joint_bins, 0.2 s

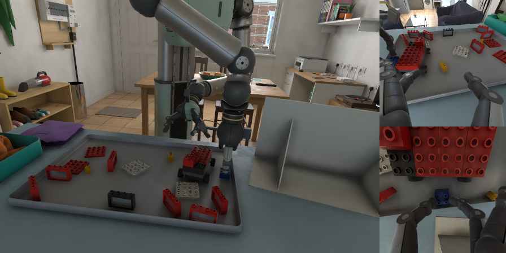R joints 83 29 -116 80 -60 -1 7, 557 -201 42, 0 0 -100, -72 70 0, 24, tips 0 -22 145, 23 103 129, 0 20 147, -23 103 129. L joints 9 9 -85 100 31 -32 94, 343 -242 83, 58 -69 -43, -78 -62 -8, 88, tips 0 54 145, 23 -99 133, 0 -52 147, -23 -102 129. Torso joints 789. Base. Camera 984 -638 410, -76 52 -38, 54 84 6

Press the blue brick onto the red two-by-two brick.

128 128 128 127 128 128 128 44 128 130 128 128 128 128 128 127 128 128 128 128 128 128 128 128 128 128 128 178 128 128 128 128 128 128 128 128 128 128 128 128 128 128 128 128
